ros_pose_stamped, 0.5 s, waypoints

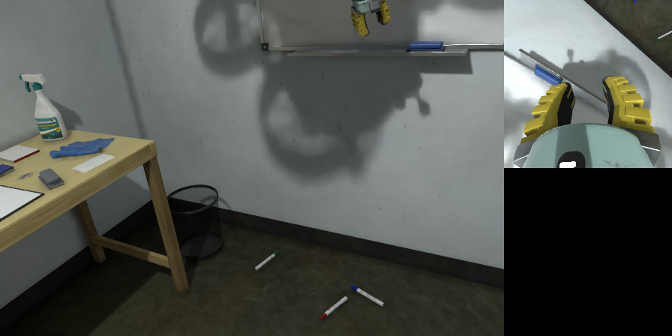R 70 -338 1058, 27 -39 -88, 9 92 -38, 39. Camera -1059 260 1273, 88 -16 -44, -24 -96 -13
pose: {position: {x: 0.0696, y: -0.3379, z: 1.0582}, orientation: {x: 0.019, y: 0.969, z: -0.199, w: 0.145}}
gripper: {position: 0.0385}

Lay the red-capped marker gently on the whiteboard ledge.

pose: {position: {x: 0.0842, y: -0.2992, z: 0.9890}, orientation: {x: -0.335, y: 0.896, z: -0.282, w: 0.067}}
gripper: {position: 0.0369}
